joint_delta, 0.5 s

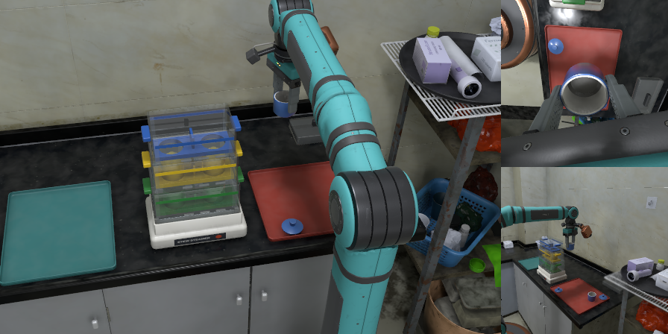R joints -21 -5 94 0 91 72, 570 195 1066, 0 0 -100, 78 63 0, 55. Base. Camera -653 77 1893, 75 12 -65, 18 -98 2

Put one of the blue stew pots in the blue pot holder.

R368499441504561688490 B500500500
